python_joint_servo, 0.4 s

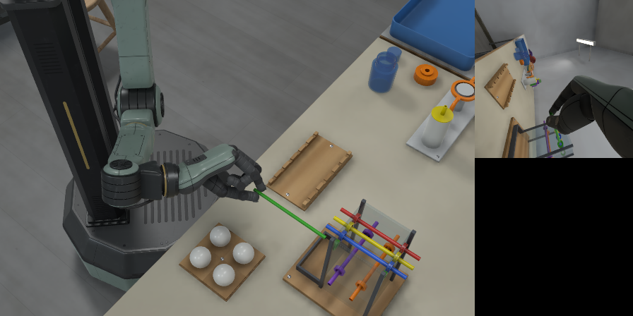R joints 92 24 96 86 -104 -99, 303 -494 935, 74 -28 -61, 64 58 50, 0, tips 19 45 148, 22 68 150, 8 53 85, -13 49 76. Torso joints 523. Base. Camera 217 -1129 1903, 5 59 -80, 100 -9 -1
arm.servo_j([1.613, 0.425, 1.682, 1.496, -1.807, -1.731])
arm.gripper.move(0.000)
arm.move_thumb(0.019, 0.045, 0.148)
arm.move_index(0.022, 0.068, 0.150)
arm.move_middle(0.008, 0.053, 0.085)
arm.move_ring(-0.013, 0.049, 0.076)
torso.move(0.523)
base.move(0.000, 0.000, 0.000)

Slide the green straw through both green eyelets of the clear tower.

arm.servo_j([1.585, 0.460, 1.627, 1.476, -1.787, -1.759])
arm.move_thumb(0.020, 0.047, 0.148)
arm.move_index(0.022, 0.065, 0.149)
